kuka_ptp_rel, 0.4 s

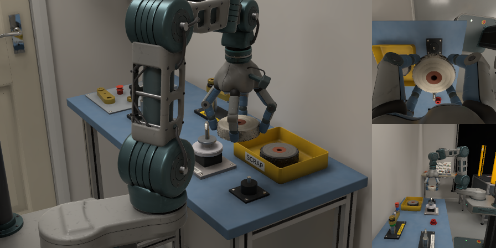R joints 8 -40 -1 107 0 73 -109, 495 147 162, 1 0 -100, -78 62 0, 93, tips 0 -56 157, 56 0 157, 0 56 157, -56 0 157. Torso joints 557. Base. Camera -142 -1010 746, 37 84 -40, 91 -41 -3

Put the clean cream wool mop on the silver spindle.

PTP_REL {A1 -9.00, A2 0.00, A3 5.52, A4 -7.04, A5 0.10, A6 1.50, A7 8.91}
GRIP(78.2)
